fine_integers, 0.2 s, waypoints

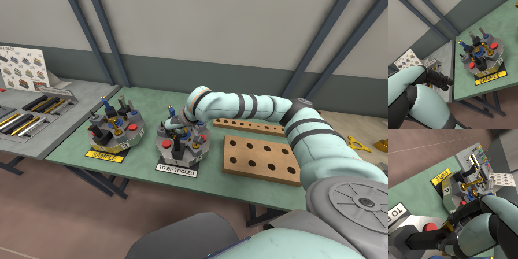R 417 -70 1056, 18 -11 -98, 50 87 0, 15, tips 13 25 105, 20 53 105, 5 53 105. L 270 330 1275, 0 0 -100, -100 0 0, 81, tips 13 10 103, 18 -89 104, 3 -90 105. Base. Head -19 44. Camera 104 -26 1432, 63 -23 -74, -33 -95 2
41688,-7016,105626,7573,28393,-823,1518,1339,2524,10490,2050,5289,10519,515,5313,10524,27024,32973,127509,22209,-22197,-34,8060,1273,1032,10332,1782,-8902,10426,342,-8951,10525,0,0,0,-3320,7679

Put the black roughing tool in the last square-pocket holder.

41673,-7025,105587,7573,28395,-802,8,1491,4034,10052,1917,4522,10267,524,4674,10263,26997,32992,127510,22217,-22205,-48,8060,1270,1030,10332,1784,-8902,10427,342,-8951,10525,-4,-6,1,-3325,7675
